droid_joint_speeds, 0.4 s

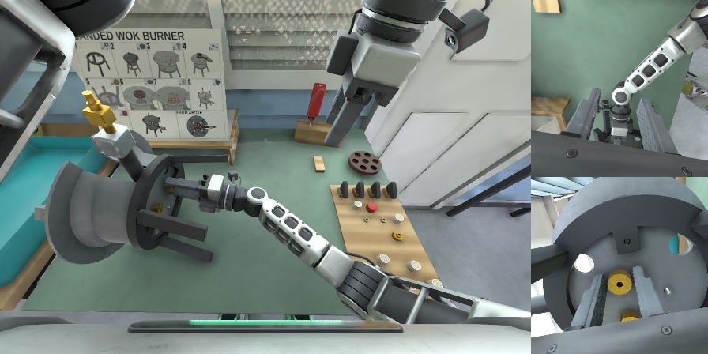R joints 17 -4 -48 78 115 -38 -12, 365 228 137, 9 98 19, 3 19 -98, 32. L joints 114 -10 -87 76 111 -101 -15, 350 -108 325, 3 13 -99, -98 22 0, 44. Torso joints 419. Base. Head 0 52. Camera 115 0 497, 62 0 -79, 0 -100 0

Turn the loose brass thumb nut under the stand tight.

[-0.02, -0.01, 0.03, 0.01, -0.04, -0.03, -2.08, 0.71, 0.00, 0.00, 0.00, 0.00, 0.00, 0.00, 0.00, 0.60, -0.001, 0.000, 0.000, 0.000, 0.00, 0.00]
